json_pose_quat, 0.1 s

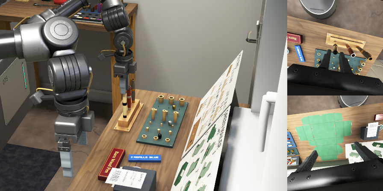R 458 -425 383, 0 0 -100, 0 100 0, 110. L 439 278 165, 0 0 -100, 13 99 0, 25. Base. Camera 726 -1231 1022, -12 86 -50, 99 14 1
{"right": {"position": [0.458, -0.425, 0.383], "rotation": [0.001, 0.000, 1.000, -0.001], "gripper": 0.110}, "left": {"position": [0.439, 0.278, 0.165], "rotation": [0.002, 0.065, 0.998, -0.002], "gripper": 0.025}, "base": [0.000, 0.000, 0.000]}

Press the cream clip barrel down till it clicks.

{"left": {"gripper": 0.000}}
